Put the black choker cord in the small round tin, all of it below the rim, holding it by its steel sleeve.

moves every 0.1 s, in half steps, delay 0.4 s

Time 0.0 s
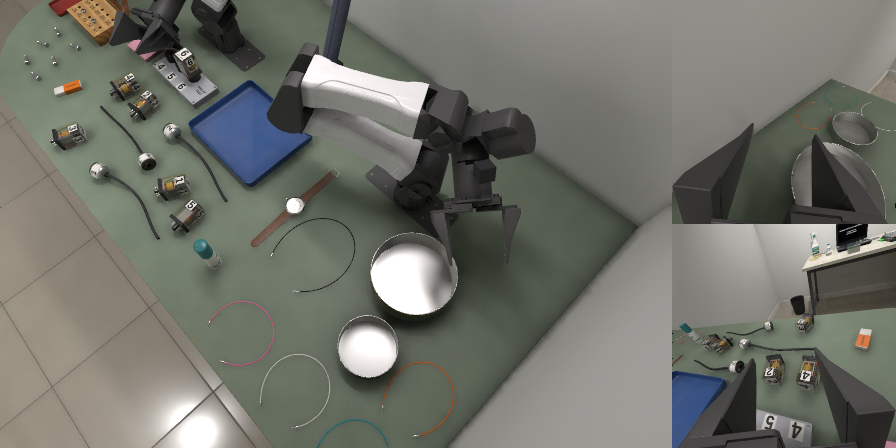C565 R381669436458525413411509546075 L552652307507537407404527503075

hold
L490506493506508495500
L474516482512520487500
L456526472522536477500
L445530468527548466500
L436530470527556458500
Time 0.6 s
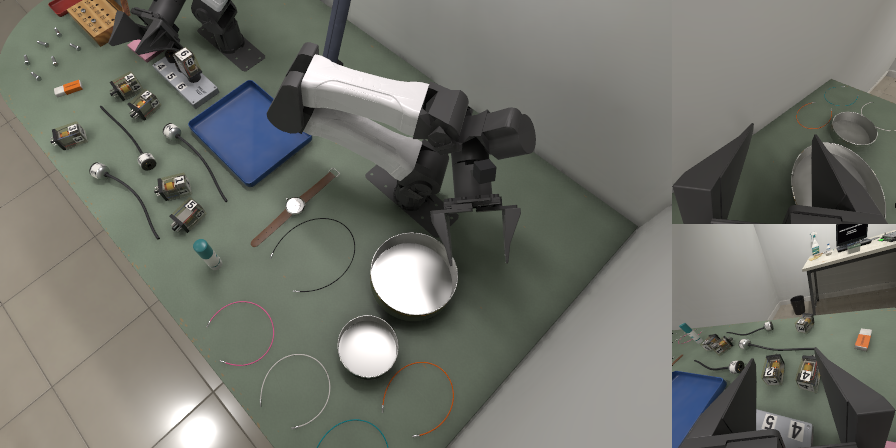C565 R381669436458525413411509546075 L551652307507537407404527503075

L432534471525558453493
L427536473522560450500
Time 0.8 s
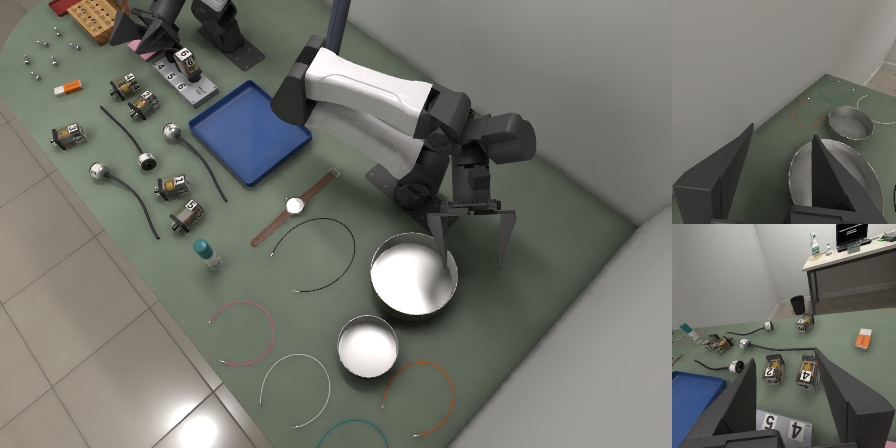C565 R381669436458525413411509546075 L548655305501542409405530512075

L425538477517562451482
L426534482515562450500
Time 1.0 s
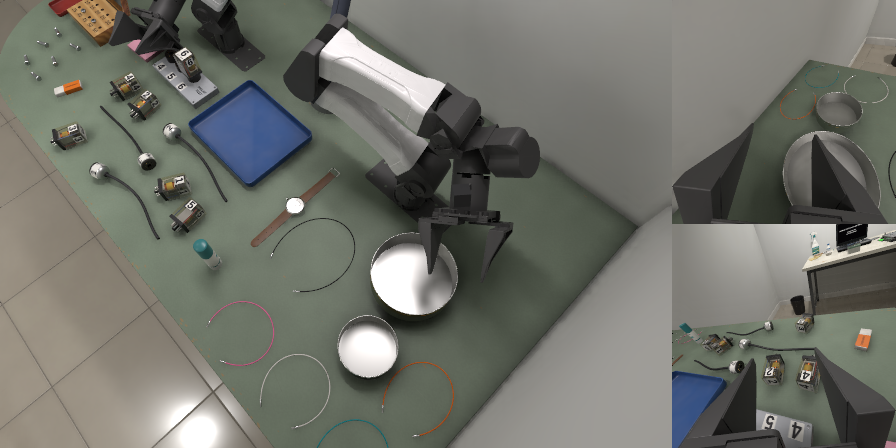C565 R381669436458525413411509546075 L542658302491551414412536531075

L425532485511562451489
L424528489507562450500
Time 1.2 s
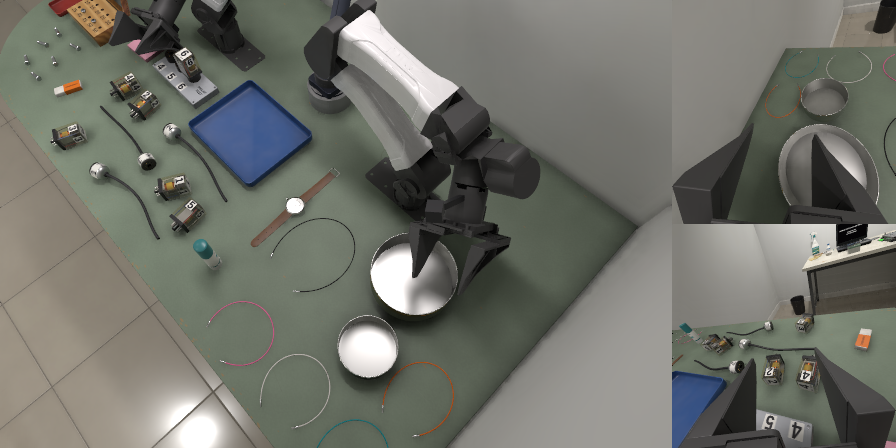C565 R381669436458525413411509546075 L535662300483559421425544550068

L425528494503562451490
L423528497501564450500
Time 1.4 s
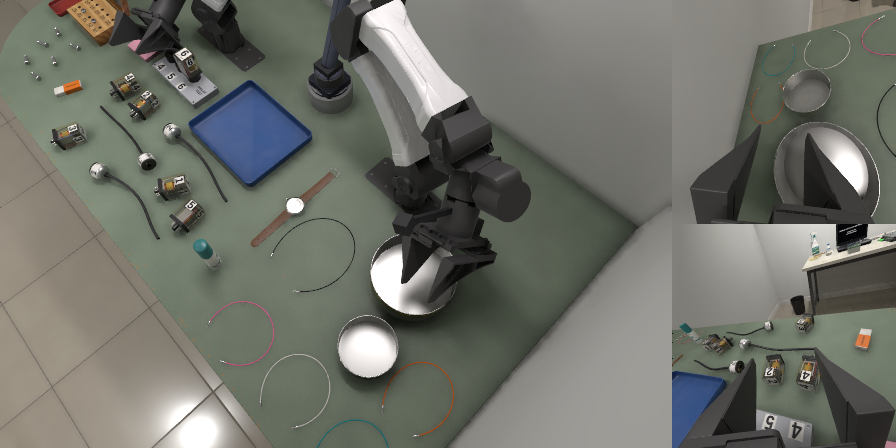C565 R381669436458525413411509546075 L528666298477567429444550566057

L424530502496564451492
L427528507494564452500
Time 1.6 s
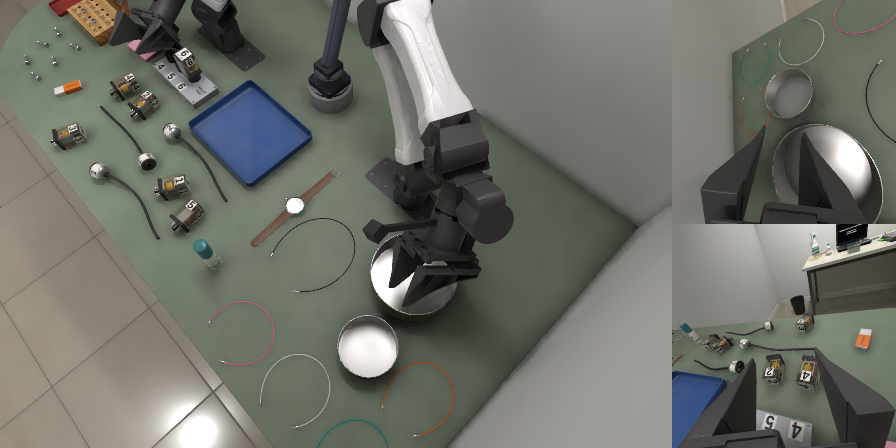C565 R381669436458525413411509546075 L519670297475575439472555579046

L428524511491564453496
L428520518489564455500
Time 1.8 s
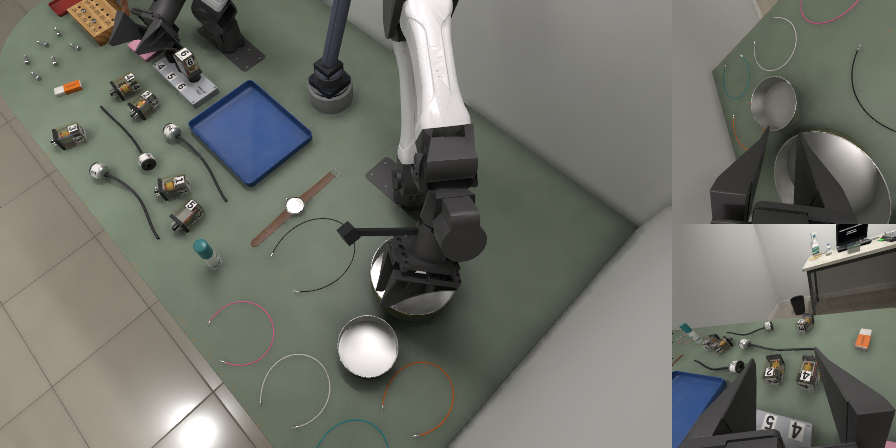C565 R381669436458525413411509546075 L513673297475579444490556582036

L426518523484564455500
L425518527482564457500
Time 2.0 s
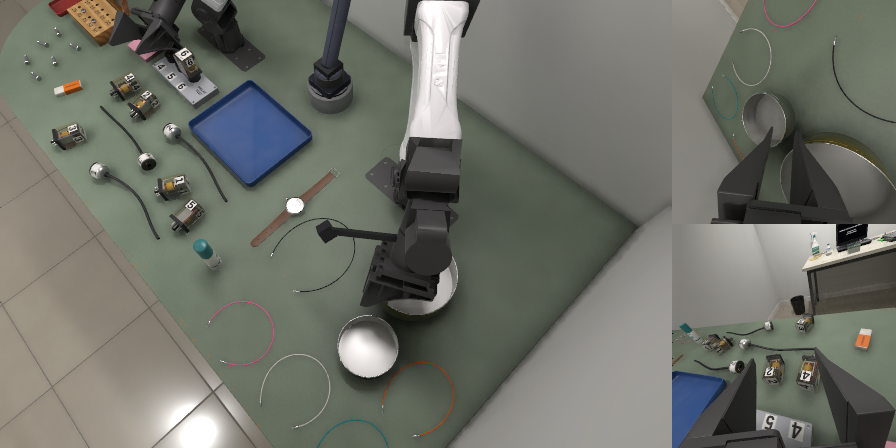C565 R381669436458525413411509546075 L505677298477583450522555581028

L425518527480564456500
L424514529477564458500
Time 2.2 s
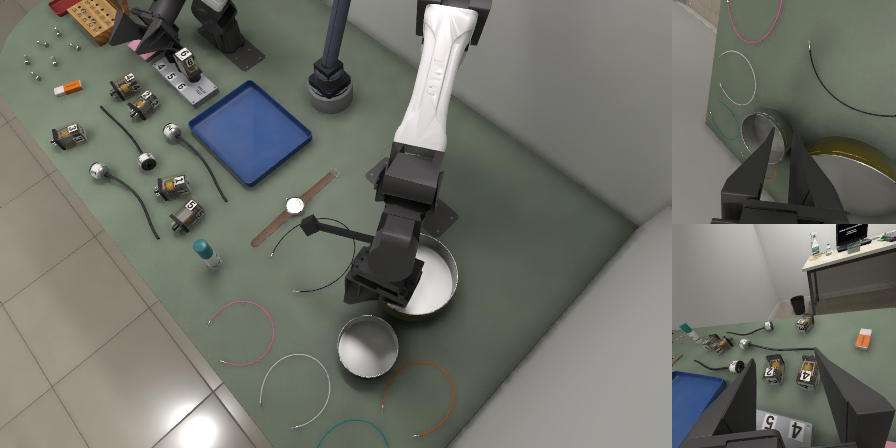C565 R381669436458525413411509546075 L498679300479585452546552572024

L423510533474564461500
L423504539474564463500
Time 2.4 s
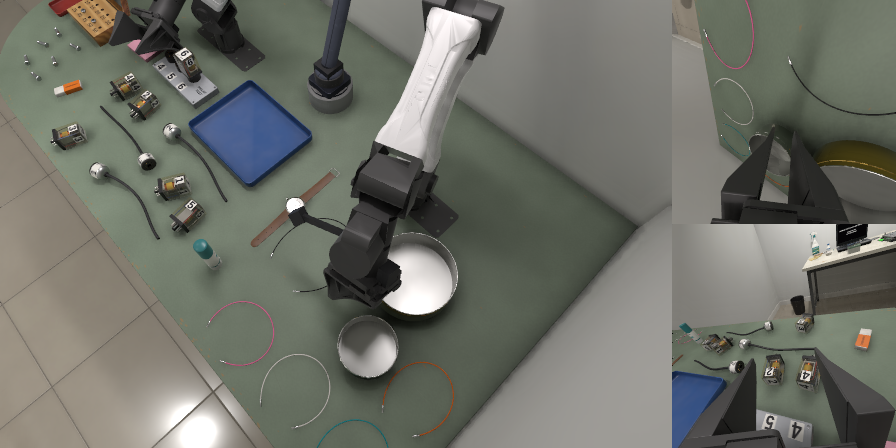C565 R381669436458525413411509546075 L493681303481586452562548562024

L425504548471564464500
L426502557469564465500
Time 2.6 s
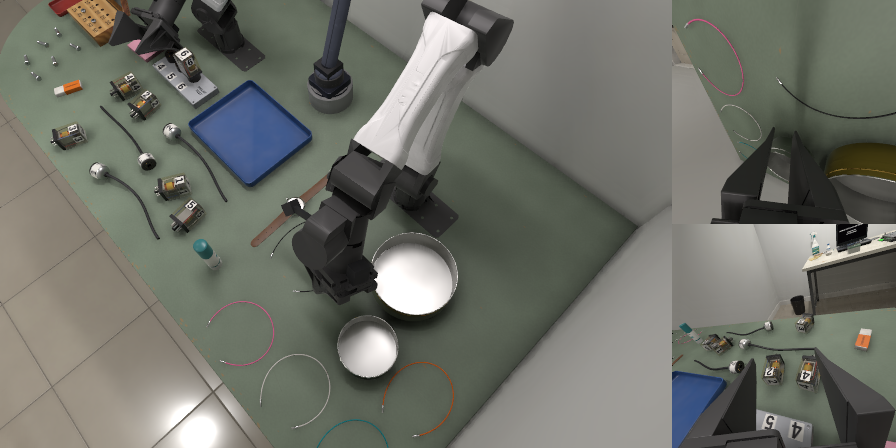C565 R381669436458525413411509546075 L484684307483585451583539540024

L431502562466562469500
L440500559468554474500
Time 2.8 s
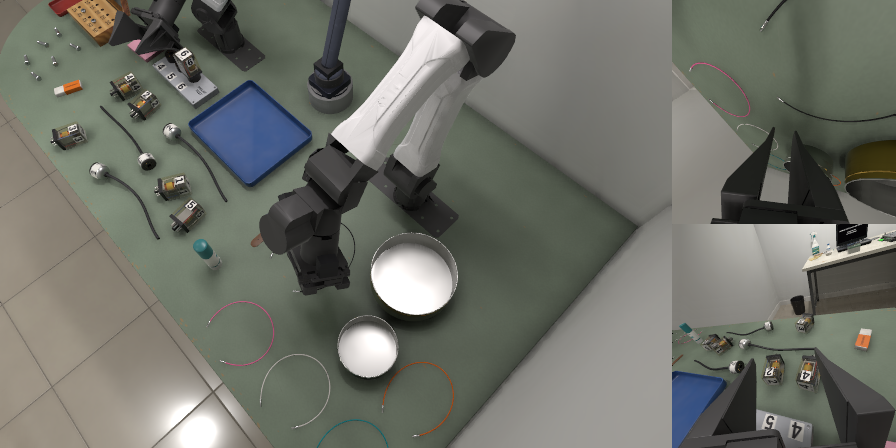C565 R381669436458525413411509546075 L479685309483584448591534525024

L452500548473542479500
L466498529481528488500
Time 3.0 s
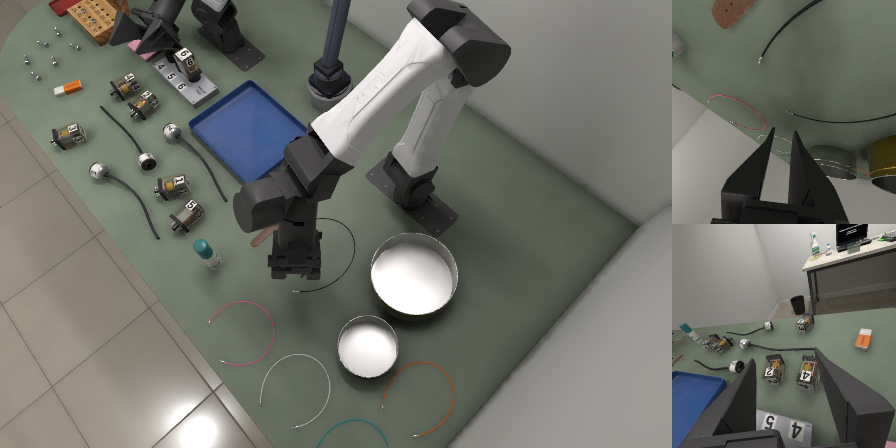C565 R381669436458525413411509546075 L472685315482581445597524503024

hold
hold
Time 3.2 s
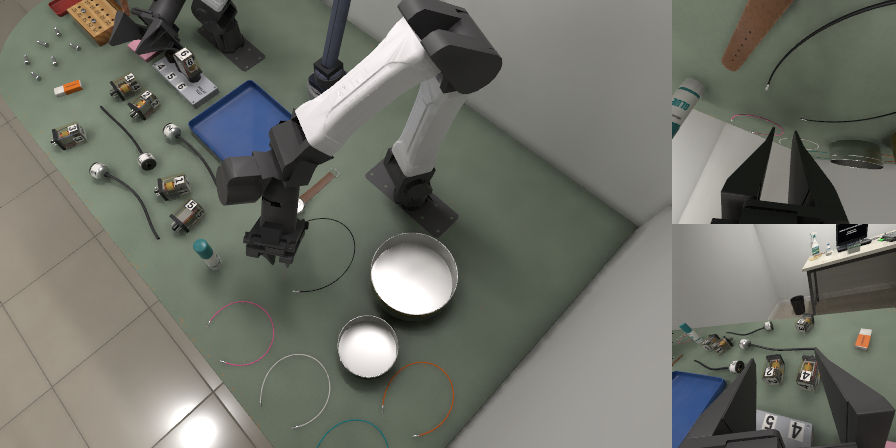C565 R381669436458525413411509546075 L467686321479577440598513482024

hold
L493510502501500504497
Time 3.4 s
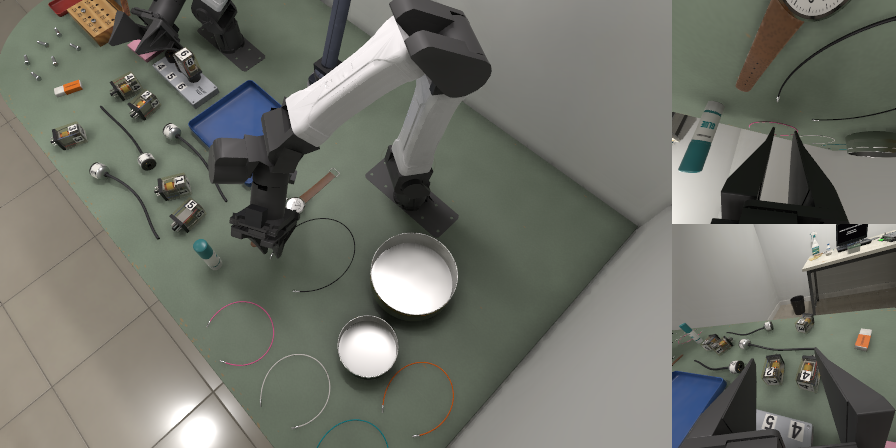C565 R381669436458525413411509546075 L463686325476574438595505470024

L494524505502500507495
L498536508505498510500
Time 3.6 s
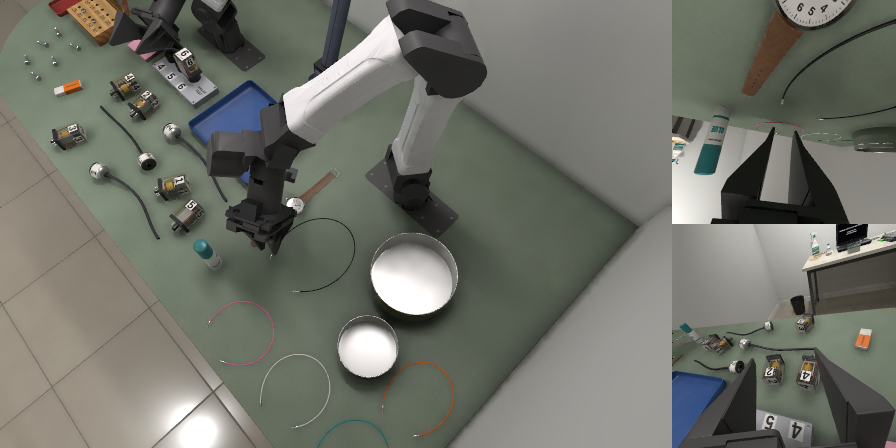C565 R381669436458525413411509546075 L462686326475573437594503466024

L503542511506498508500
L503540511507500504500
L505534506
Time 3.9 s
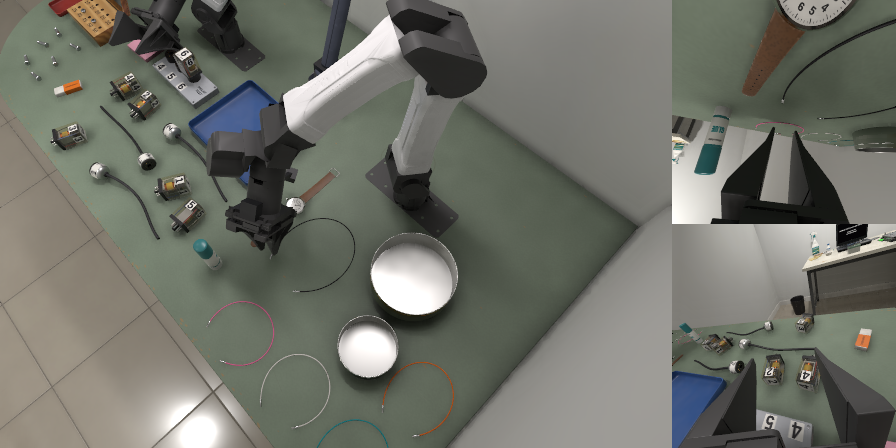C565 R381669436458525413411509546075 L462686326474573437594504466021

L500530506504500501500
L501528504502500501497
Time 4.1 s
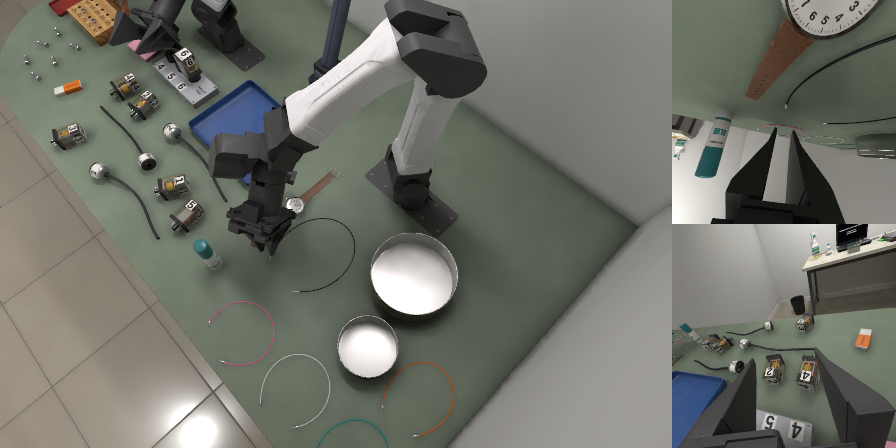C565 R381669436458525413411509546075 L461689327472573437594508467019

hold
L504514501
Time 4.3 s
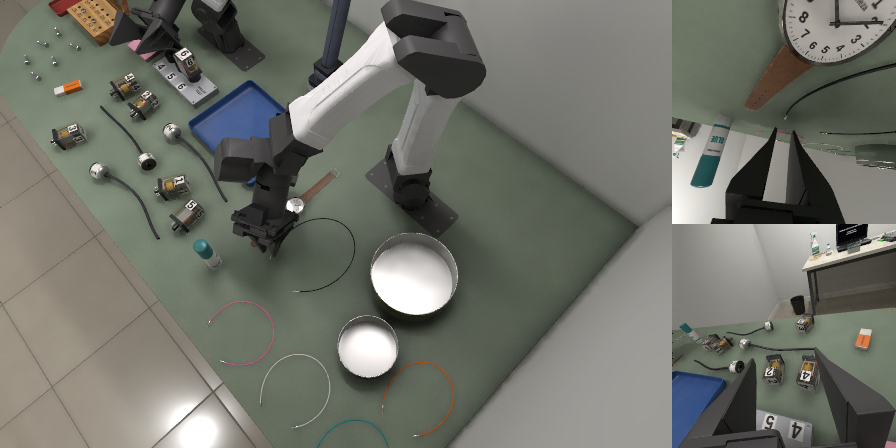C565 R381669436458525413411509546075 L461693328471573439594510467019

hold
hold
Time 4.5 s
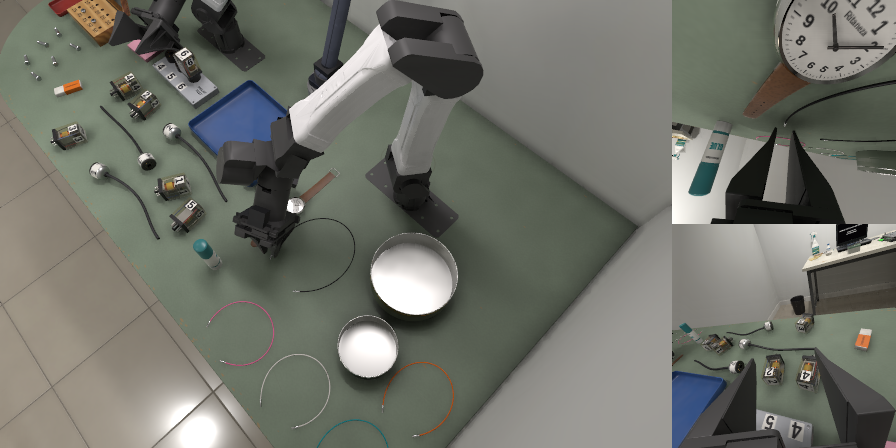C565 R381669436458525413411509546075 L461694328470573439594511467019

hold
hold
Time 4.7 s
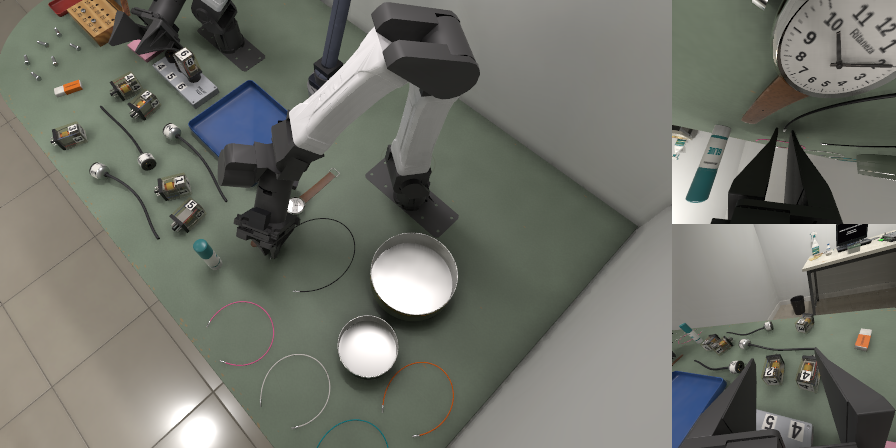C565 R381669436458525413411509546075 L461695328470573439594511467016

L503512503502500501484
hold
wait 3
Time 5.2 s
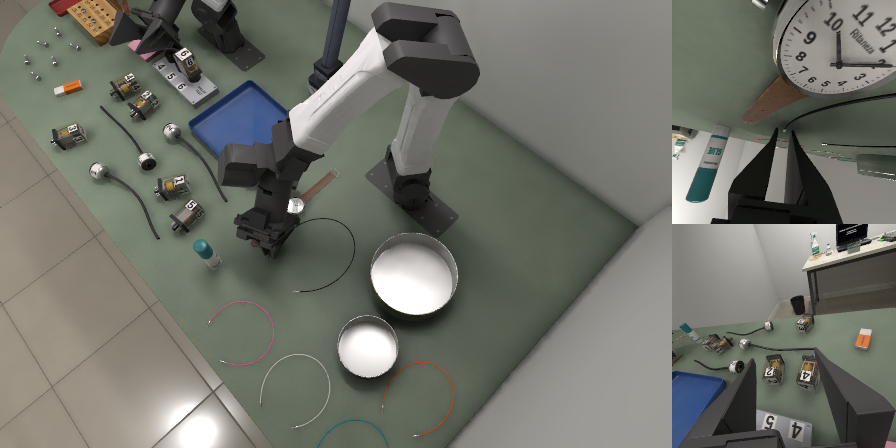C565 R381669436458525413411509546075 L461695328470573439594511467016

hold
L504478499502500499500
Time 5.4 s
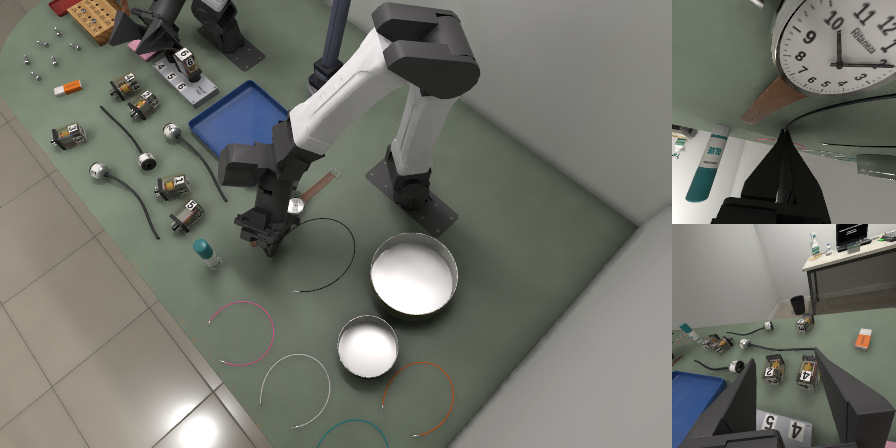C565 R381669436458525413411509546075 L461695328470573439594511467001

L508442494500502500500
L509402486493510502500
L504378480487518509500
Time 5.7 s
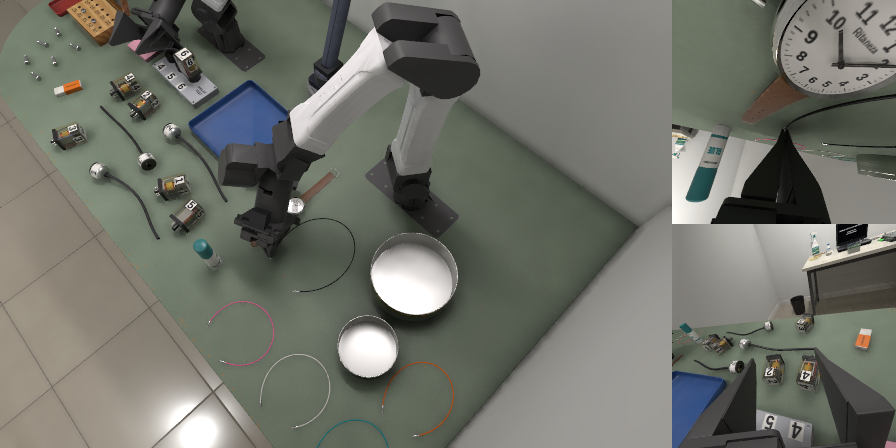C565 R381669436458525413411509546075 L461695328470573439594511467001

L503372476483522509500
L508374475481524509500
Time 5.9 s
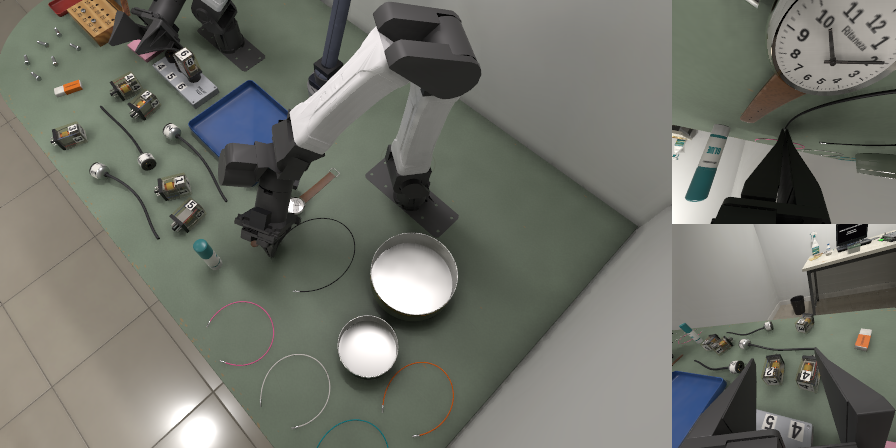C565 R381669436458525413411509546075 L462694328471574439594510467001

L510376476481524507500
L512374474483524507500
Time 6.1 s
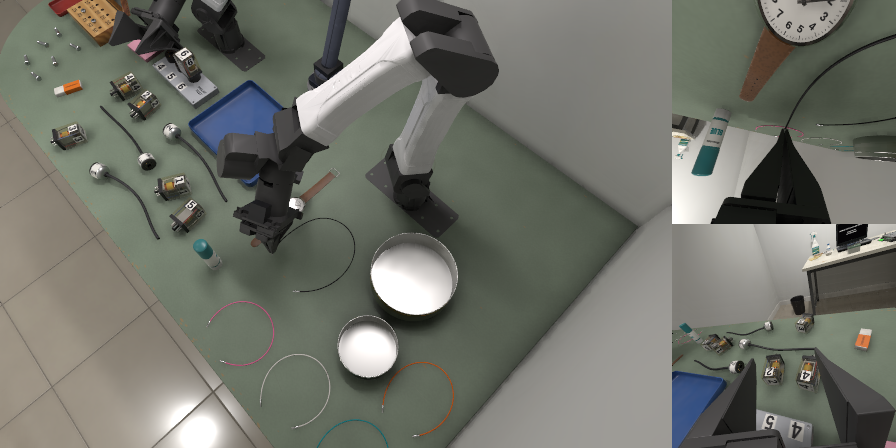C565 R381669436458525413411509546075 L463685326469572438593509464001

L513374477483524509500
L515374477483524509500
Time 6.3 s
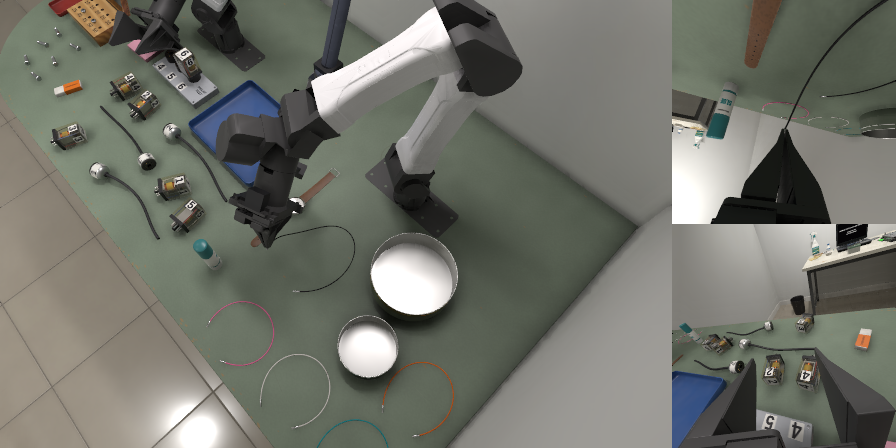C565 R381669436458525413411509546075 L464673324462567436590509456001

L517376478482524511500
L518374476482524511500
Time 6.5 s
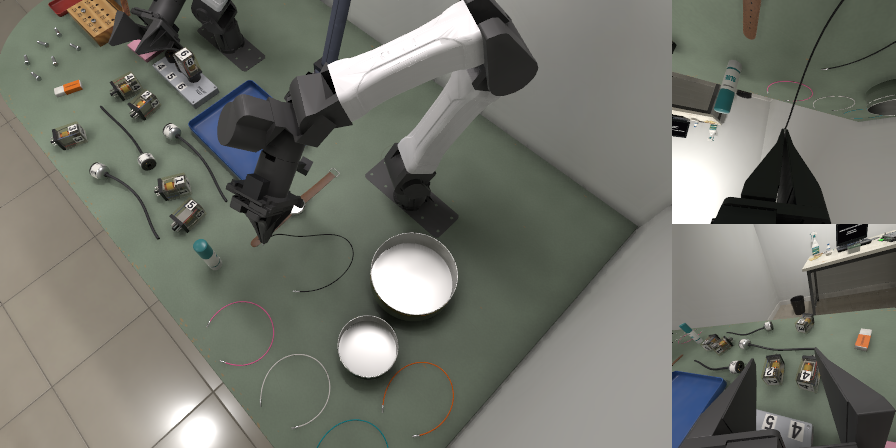C565 R381669436458525413411509546075 L465662321456562435586508449001

L517370478482526511500
L514368481482526511500
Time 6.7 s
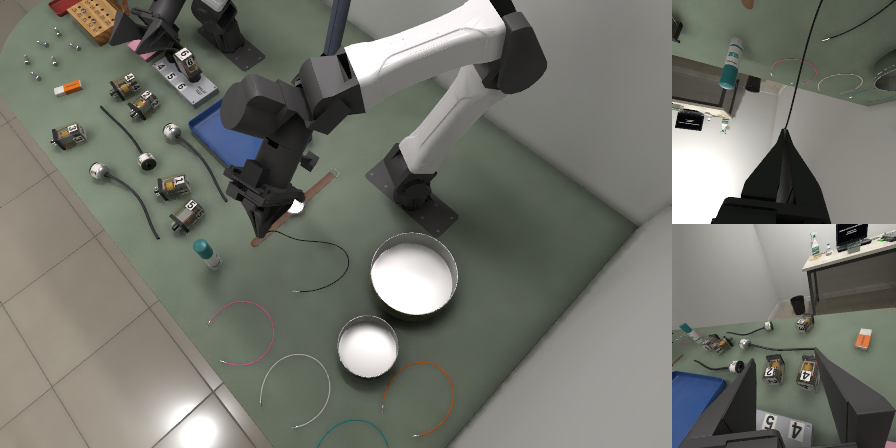C565 R381669436458525413411509546075 L466651319449557436581507442001

L513366485483526514500
L511370491483528514500
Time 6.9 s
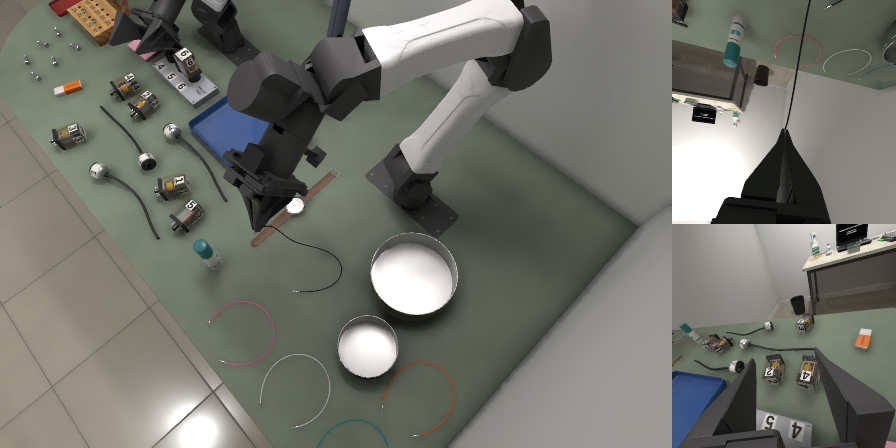C565 R381669436458525413411509546075 L467640317443552437577506436001

L508376494486528512500
L511382491486526510500
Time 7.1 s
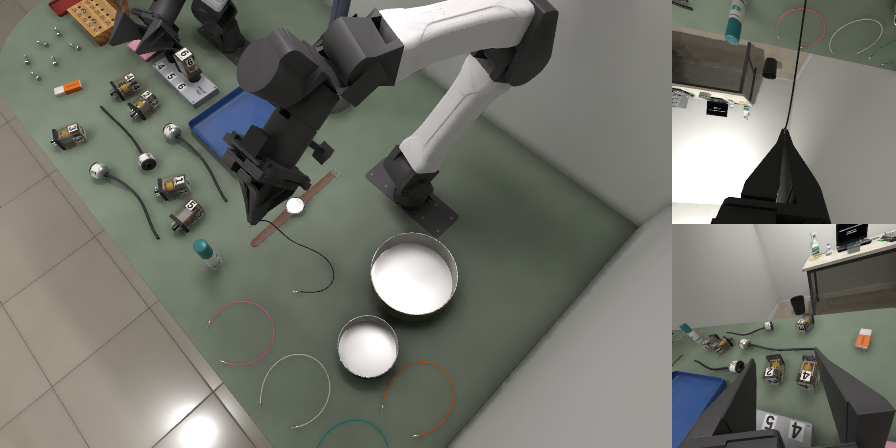C565 R381669436458525413411509546075 L468629314436547439571505429001

L529392473488516511500
L549406454490508512500
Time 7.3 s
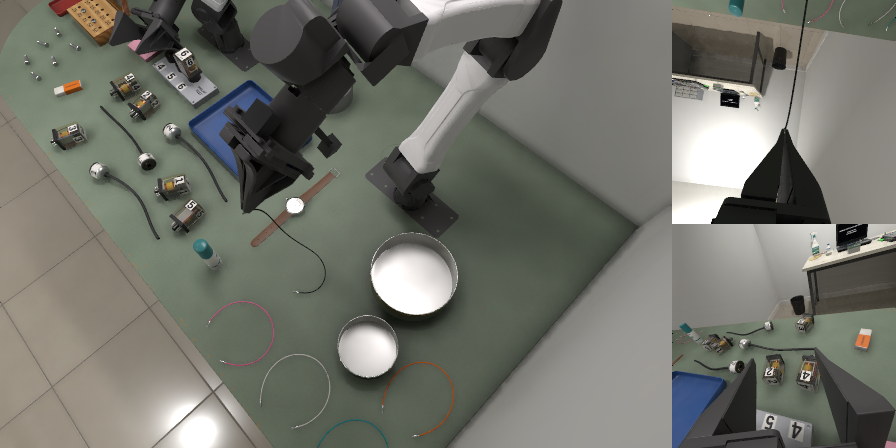C565 R381669436458525413411509546075 L469616313429540442564504423001

L558416447491504510500
L556422448491502510500
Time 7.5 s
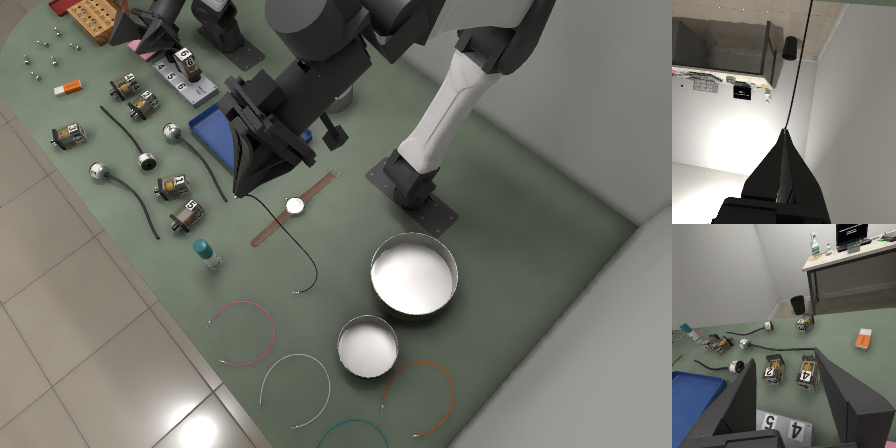C565 R381669436458525413411509546075 L469605313422534447557503418001

L549440454493498508500
L546462460496494505500
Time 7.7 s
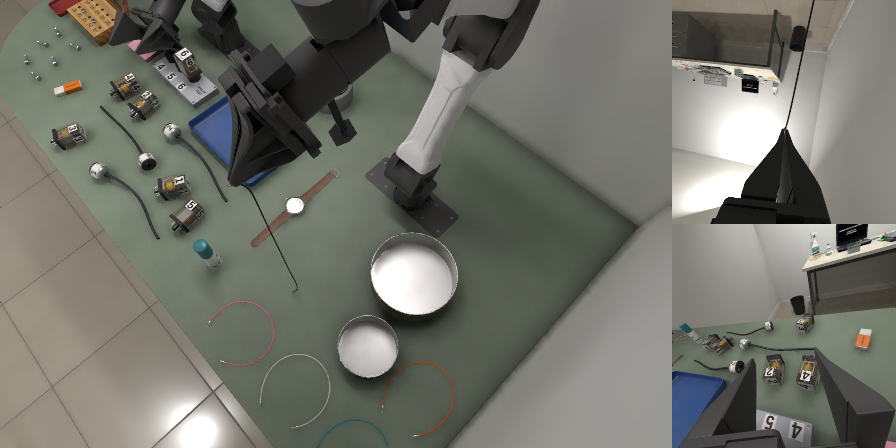C565 R381669436458525413411509546075 L472595309419529450553502415001

L541482462498490501500
L538492464498488501500
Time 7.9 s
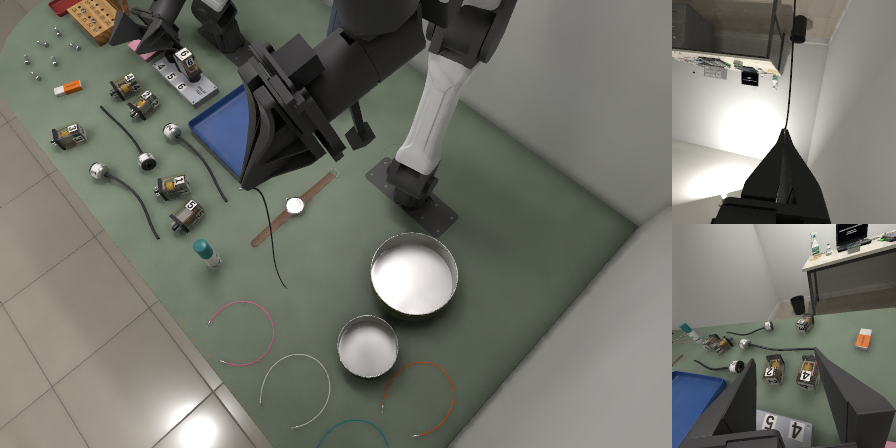C565 R381669436458525413411509546075 L478587304417525450552501415001

L538498464500488500500
L539498462500488500500
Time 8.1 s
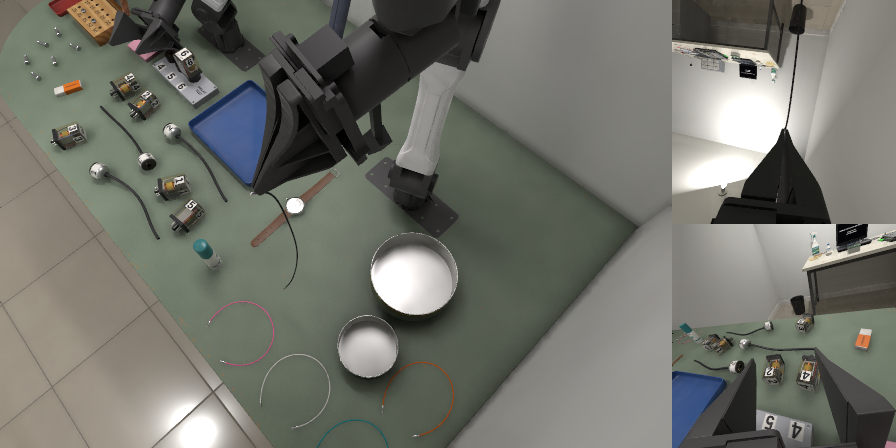C565 R381669436458525413411509546075 L482582300417522448553500415001

L540498458500488500500
L541498456500486500500
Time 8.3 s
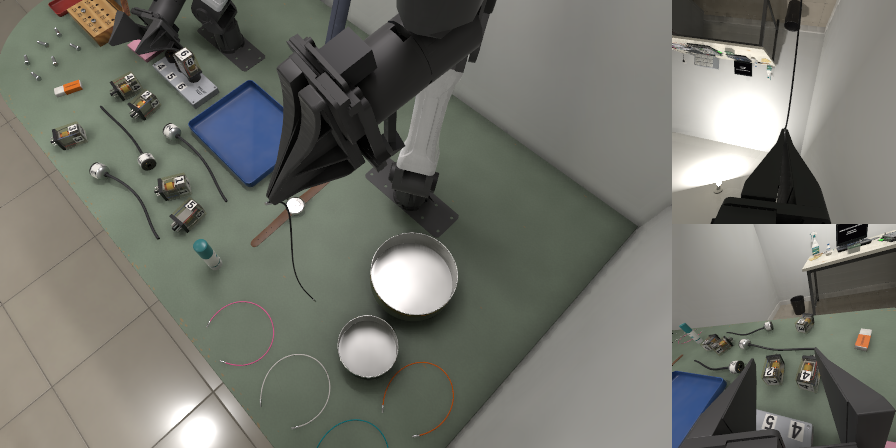C565 R381669436458525413411509546075 L487581295420521444557500418001

L544494453498486499500
L547494450498486499500
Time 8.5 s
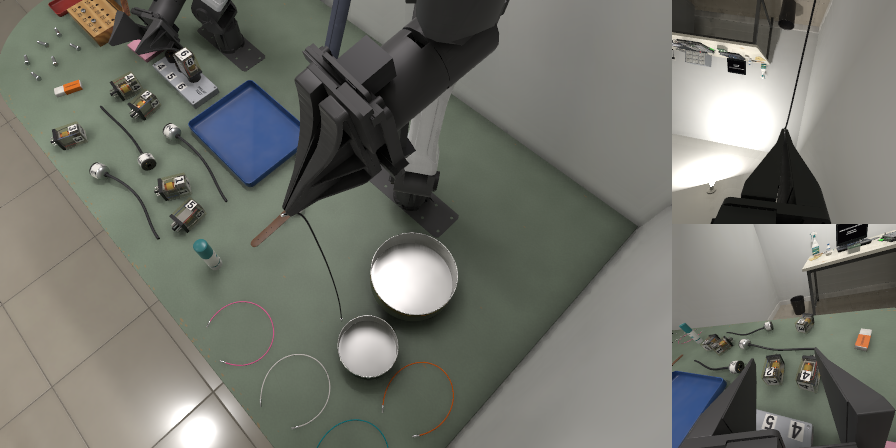C565 R381669436458525413411509546075 L491581292422521441561500421001

L557496442498484499500
L560498441498484499500
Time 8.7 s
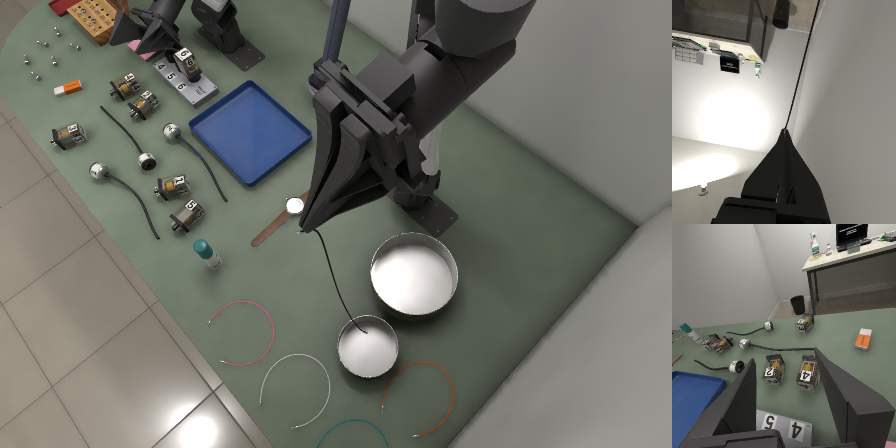C565 R381669436458525413411509546075 L494581288425521437565501424001

L544498457498488499500
hold
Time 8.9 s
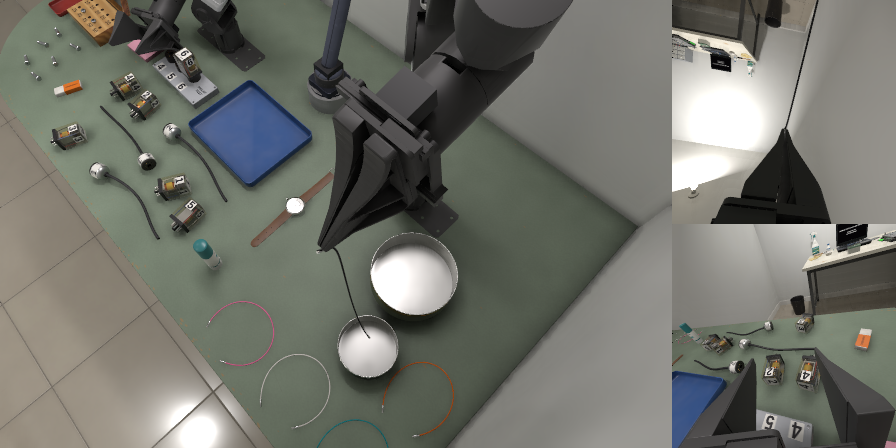C565 R381669436458525413411509546075 L497581284428521434567501426001

hold
hold
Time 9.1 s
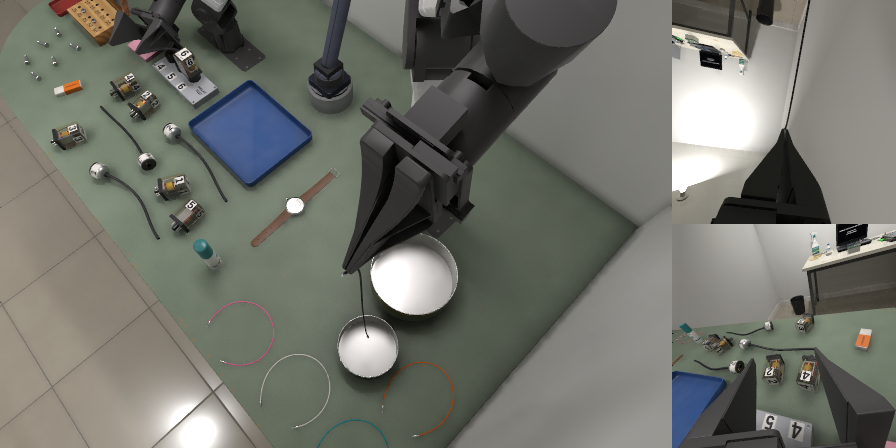C565 R381669436458525413411509546075 L504581278433522429573501431001

hold
L501492496
